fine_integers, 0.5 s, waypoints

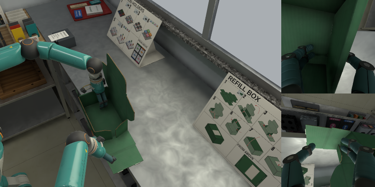R 492 -225 80, 42 19 -89, -24 97 10, 68, tips 0 -43 146, 12 42 147, -12 42 147. L 608 97 22, -2 6 -100, 0 100 6, 72, tips 0 45 145, 12 -46 147, -12 -43 147. Base. Camera 334 -738 948, 37 59 -72, 84 -54 0
49250,-22463,7979,-2922,26635,2097,6787,0,-4294,14567,1152,4203,14706,-1151,4202,14694,60751,9722,2249,35,-31235,-1002,7238,0,4495,14524,1151,-4584,14675,-1152,-4322,14659,0,0,0

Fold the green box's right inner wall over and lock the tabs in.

47746,-29827,878,-8124,24307,-3559,7851,0,-4894,14566,1151,4703,14706,-1151,4702,14694,60660,9989,981,68,-31096,-1548,7547,0,4515,14522,1151,-4184,14675,-1151,-5321,14760,-2,2,1
